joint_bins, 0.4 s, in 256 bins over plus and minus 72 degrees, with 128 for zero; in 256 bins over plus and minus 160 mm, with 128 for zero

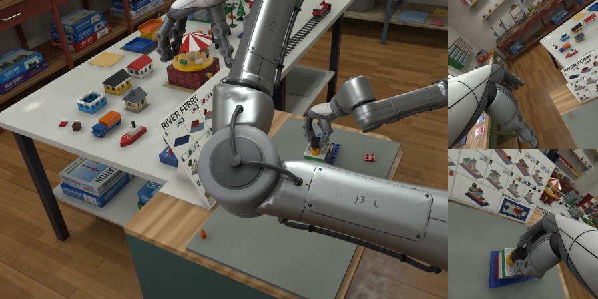R joints 9 61 -32 117 18 -76 78, 553 -441 139, 1 0 -100, 87 -50 1, 23, tips 16 32 134, 26 71 135, 7 71 135, -11 47 60. L joints 88 25 -38 95 52 -116 67, 675 -5 599, 0 0 -100, -100 0 0, 104, tips 9 10 133, 25 -112 135, 6 -113 135, -11 -113 131. Torso joints 912. Base. Camera 293 661 957, 37 -71 -60, -90 -42 -6

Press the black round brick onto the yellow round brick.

128 128 128 127 127 129 128 19 128 128 128 128 128 128 128 128 128 128 128 128 128 128 128 128 128 128 128 255 128 128 128 128 128 128 128 128 128 128 128 128 128 128 128 128
